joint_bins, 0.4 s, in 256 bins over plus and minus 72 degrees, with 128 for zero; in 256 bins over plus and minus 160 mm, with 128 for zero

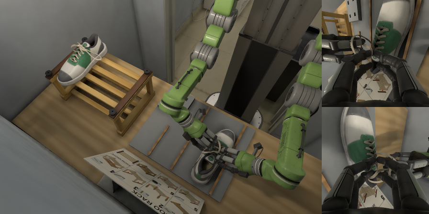R joints -3 -2 49 59 88 -121 -34, 531 11 135, 1 72 -69, 1 69 72, 0, tips 18 -4 144, 18 10 144, -18 2 140, -18 -9 145. L joints 6 2 55 44 93 -129 -41, 548 71 134, -1 -72 -70, 1 70 -72, 0, tips 18 2 143, 18 -9 145, -18 -12 146, -18 11 146. Torso joints 751. Base. Camera 880 50 1024, -39 -30 -87, -55 84 -4

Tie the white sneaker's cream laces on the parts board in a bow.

127 128 129 128 125 126 130 0 128 128 128 128 128 128 128 128 128 128 128 128 128 128 128 128 128 127 128 0 128 128 128 128 128 128 128 128 128 128 128 128 128 128 128 128
